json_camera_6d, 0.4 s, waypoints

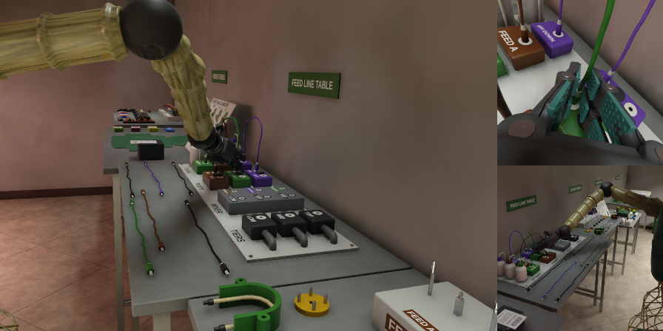R -41 -19 1405, 43 32 85, 86 14 -48, 11. Camera 378, 4 -97 -22
{"arm": {"position": [-0.041, -0.019, 1.405], "rotation": [0.270, -0.938, 0.216, 0.864, 0.137, -0.485], "gripper": 0.011}}

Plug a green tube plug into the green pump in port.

{"arm": {"position": [-0.043, 0.000, 1.407], "rotation": [0.290, -0.926, 0.241, 0.864, 0.145, -0.481], "gripper": 0.002}}
